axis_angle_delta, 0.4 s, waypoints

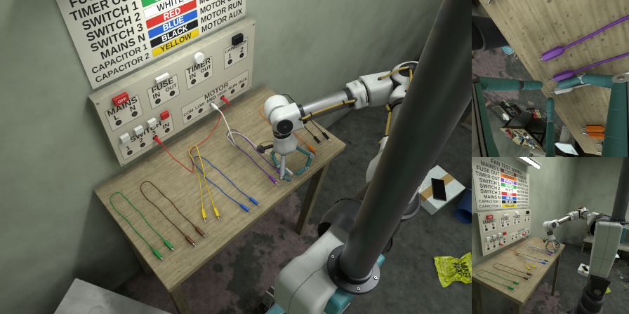R 355 -316 -8, -37 0 -93, 47 -87 -19, 32, tips 0 -22 168, 20 10 167, -20 11 167. Base. Camera -17 295 1036, 44 -41 -80, -66 -75 1

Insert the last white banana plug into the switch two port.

position: -0.1 -3.0 -0.1; rotation: -0.06 0.97 -0.22 0.4; gripper: 3.3; thumb: 0.0 0.0 0.0; index: 0.0 0.2 0.1; middle: 0.0 0.0 0.0
base: 0.0 0.0 0.0
